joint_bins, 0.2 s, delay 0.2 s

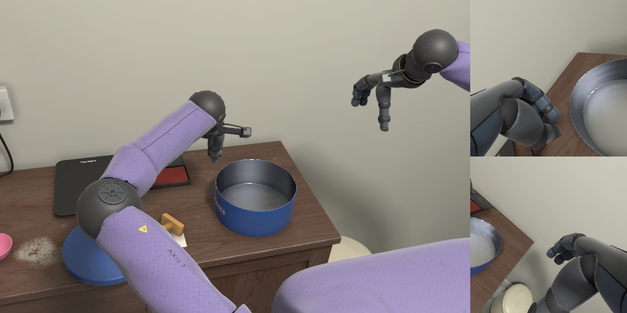R joints 134 29 -80 95 84 -97 64, 563 -121 318, 0 0 -100, 100 0 0, 83, tips 17 -11 104, 26 92 107, 7 92 107. L joints 126 37 -101 85 86 -61 35, 675 181 172, 1 0 -100, -96 29 -1, 4, tips 17 -30 106, 26 -50 106, 7 -50 106. Torso joints 182. Camera -134 405 784, 76 -26 -59, -27 -96 6

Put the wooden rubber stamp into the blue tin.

128 128 128 128 128 128 128 255 128 128 128 128 128 128 128 128 128 127 128 129 125 133 126 117 111 128 147 128 128 109 128 128 112 128 128
